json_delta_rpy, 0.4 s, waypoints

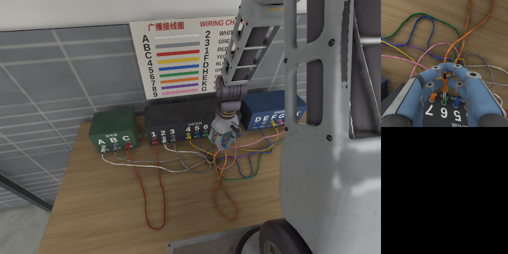R 645 -18 94, -6 -1 -100, -34 94 1, 0, tips 18 -2 147, 18 7 148, -18 11 146, -18 -11 146. Base. Head -10 47. Camera 251 176 637, 67 -12 -73, -17 -99 0

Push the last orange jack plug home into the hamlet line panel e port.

{"arm": {"position": {"x": 14.2, "y": -147.0, "z": -1.2}, "rotation": {"roll": -0.4, "pitch": 0.2, "yaw": -12.0}, "thumb": {"thumb_x": 0.2, "thumb_y": 31.2, "thumb_z": -22.8}, "index": {"index_x": 0.0, "index_y": -44.6, "index_z": -36.2}, "middle": {"middle_x": 0.0, "middle_y": -41.2, "middle_z": -29.4}, "ring": {"ring_x": 0.0, "ring_y": 41.2, "ring_z": -29.4}}}
